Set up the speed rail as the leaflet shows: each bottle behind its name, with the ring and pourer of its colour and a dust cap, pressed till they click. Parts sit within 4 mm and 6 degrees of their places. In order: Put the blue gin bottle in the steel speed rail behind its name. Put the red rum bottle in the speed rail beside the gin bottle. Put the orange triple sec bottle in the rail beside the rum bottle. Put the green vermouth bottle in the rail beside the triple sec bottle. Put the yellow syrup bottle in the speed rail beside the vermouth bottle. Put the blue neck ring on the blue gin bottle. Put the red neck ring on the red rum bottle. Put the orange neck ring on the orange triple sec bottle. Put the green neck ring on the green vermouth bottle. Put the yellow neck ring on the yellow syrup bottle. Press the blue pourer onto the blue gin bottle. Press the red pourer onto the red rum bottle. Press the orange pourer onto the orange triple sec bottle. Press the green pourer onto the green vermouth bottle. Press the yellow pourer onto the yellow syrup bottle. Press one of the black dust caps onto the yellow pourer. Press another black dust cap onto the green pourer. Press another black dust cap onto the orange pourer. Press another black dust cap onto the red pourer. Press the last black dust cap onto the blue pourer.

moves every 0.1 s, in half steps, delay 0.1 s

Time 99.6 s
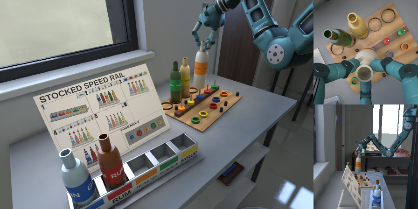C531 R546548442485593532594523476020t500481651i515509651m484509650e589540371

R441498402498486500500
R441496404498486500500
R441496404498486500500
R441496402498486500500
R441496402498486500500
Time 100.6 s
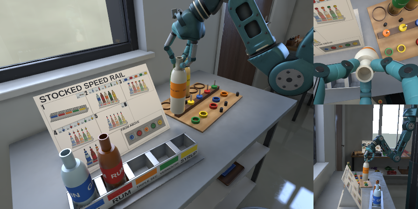C531 R514548392480594526598521499020t500481651i515509651m484509650e580545350

R441496404498486500500
R441494404498486500500
R441496404498486500500
R441494404498484500500
R441494404498484500500
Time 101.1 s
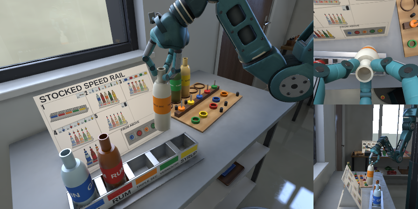C531 R499548367477595522597520511020t500481651i515509651m484509651e573544342

R441494404498486500500
R443496410500488500500
R450496419500488500500
R461498435498490500500
R472504452498492502500
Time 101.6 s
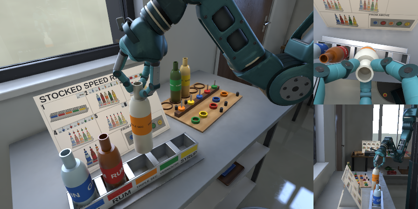C531 R484548345476595519596520522020t500481651i515509651m484509651e564541335

R484516471
R493524488
R500526498
R502520500i486491491
R502514500
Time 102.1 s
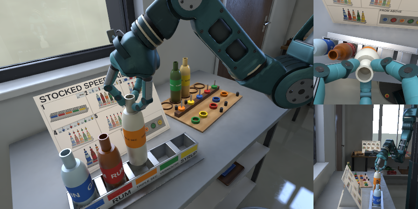C531 R482554341475595518595520524020t500481651i515509651m484509651e566542333

R502510500
R502508500
hold
hold
hold
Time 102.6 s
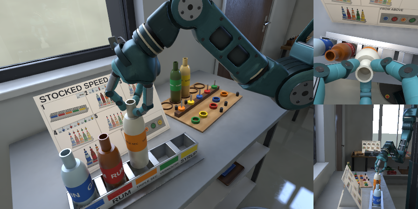C531 R482556341475595518595520524020t500481651i515509651m484509651e568543333

R502496500498500500500i487491492m511493494
R504498500496500498500
R504500500496500498500i487491492
R502504498496500500500i487491492
R502522498i487491492
